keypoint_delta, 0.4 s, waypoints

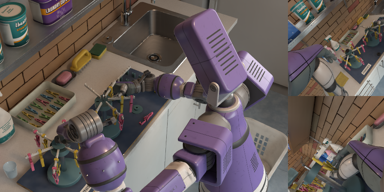R -134 1347 1438, -36 -6 -93, -93 -5 37, 10, tips 15 34 125, 24 60 126, 7 58 126, -10 43 56. L -197 1028 874, 0 100 0, 62 0 -78, 90, tips 15 6 124, 23 -99 125, 6 -99 125, -10 -40 66. Base. Camera 1477, 1 68 73, 100 -1 0

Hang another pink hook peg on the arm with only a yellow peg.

R519497528509515496489515504t500495500i500504500m500506500r500499505 L500500500503500496498500503t500500500i500500500m500500501r500500500 B500500500
